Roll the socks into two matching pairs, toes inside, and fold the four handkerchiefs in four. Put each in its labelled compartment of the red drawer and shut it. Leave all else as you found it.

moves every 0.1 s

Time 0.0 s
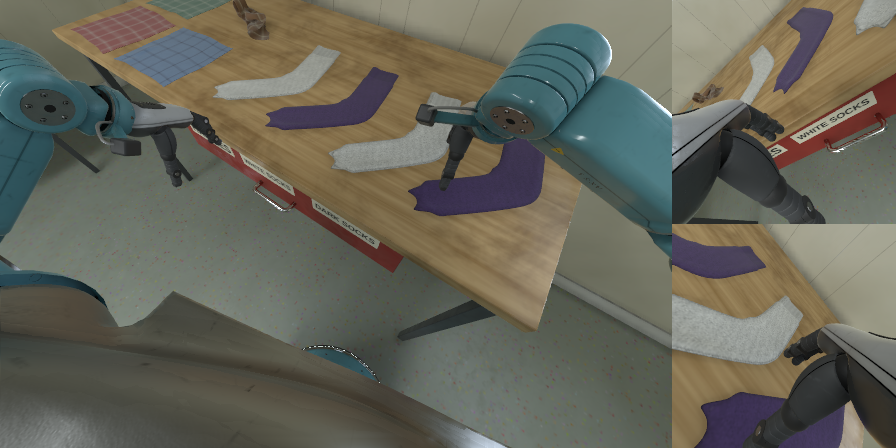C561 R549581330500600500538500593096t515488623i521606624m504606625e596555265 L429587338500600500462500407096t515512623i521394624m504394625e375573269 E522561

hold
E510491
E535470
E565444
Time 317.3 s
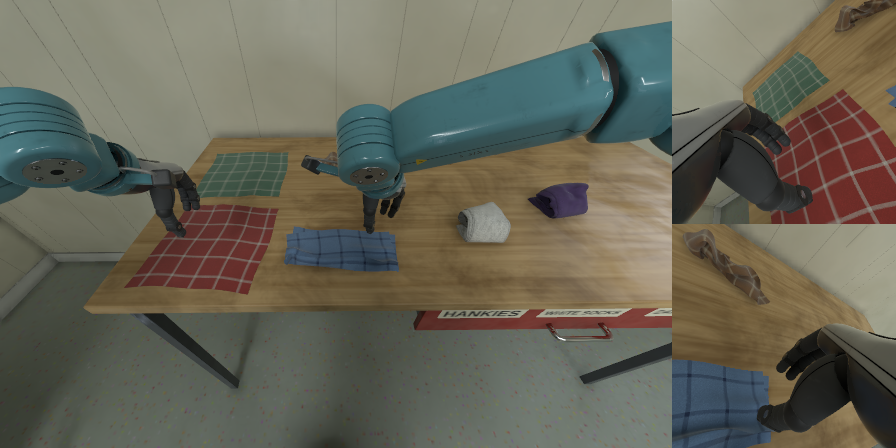C545 R518581337500600500563500577046t515517625i521577625m504578625e569511295 L427575333500600500513500401054t515488624i521419625m504419626e372539267 E500545

R487505503500518500500t500499500m500499500e471504506 L472497501500497500500
R487505502500518500500 L475498501500497500500
R487506502500518500500 L478498501
R487507501500519500500 L487499501500499500500
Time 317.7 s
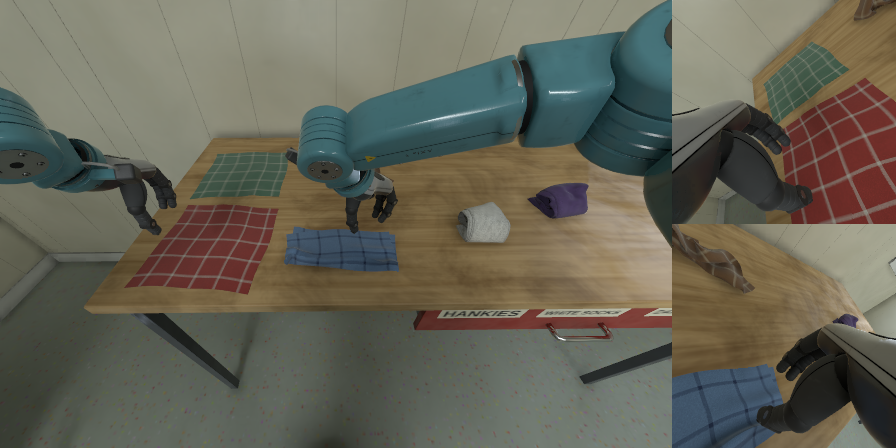C545 R512584338499600500582501557046t515516625i521577625m504577625e557513298 L417574333501600500516500401054t515488624i521419625m504419626e368539260 E500545

R486506500500518500500
R484507500500517500500e473516503
R484508500501517500500e476523504
R485510499501517500500e477527504
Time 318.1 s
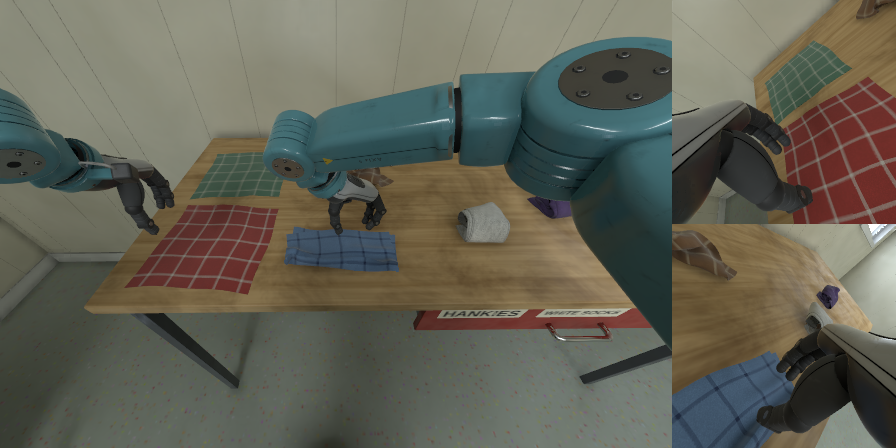C545 R505587338500600500594500534046t515516625i521577625m504577625e546521299 L417574333501600500517500401054t515488624i521419625m504419626e368539260 E500545

R486511499500517500500e478527502
R488512499500516500500e480525500
R490514499500515500500e482525499
R493515500500513500500e485524498
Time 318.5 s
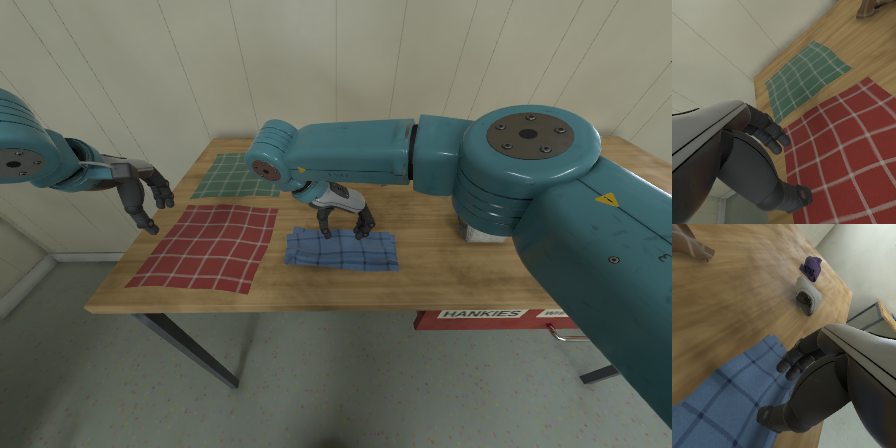C545 R500592338500600500599500511046t515516625i521577625m504577625e538532300 L417574333501600500517500401054t515488624i521419625m504419626e368539260 E500545

R496516500500512500500e487523498
R498519500501509500500e490520499
R499522500501505500500
R500516500500502500500
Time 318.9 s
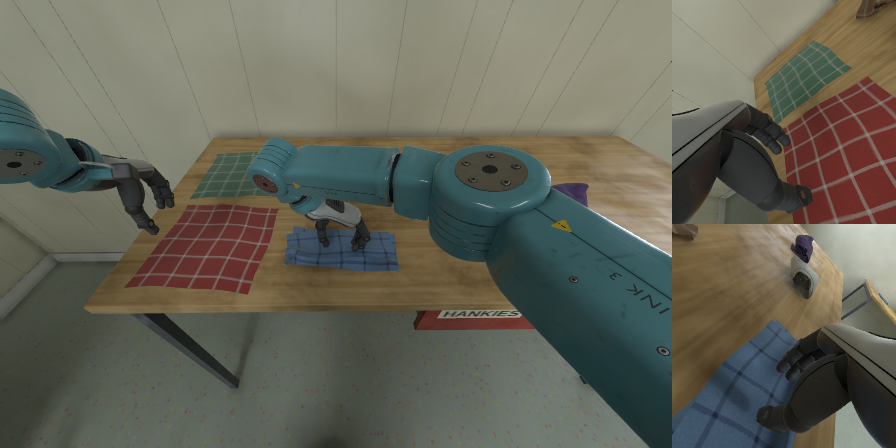C545 R500601338500600500600500500046t515516625i521577625m504577625e534540299 L417574333501600500517500401054t515488624i521419625m504419626e368539260 E500545

R500508500
R500505500
R500505500
R500504500
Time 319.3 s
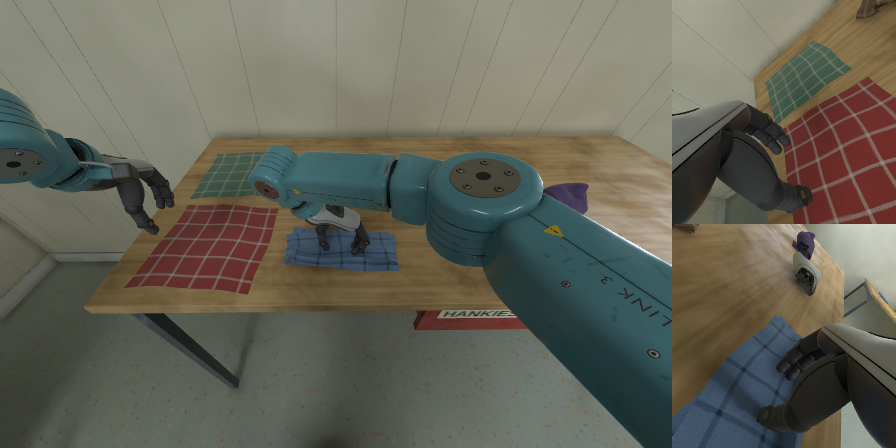C545 R500603338500600500600500500046t515516625i521577625m504577625e533542299 L417574333501600500517500401054t515488624i521419625m504419626e368539260 E500545

R500504500
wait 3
Rm501500500
R500503500t500502500i500498500m501498500
R499503500t500508499i500495500
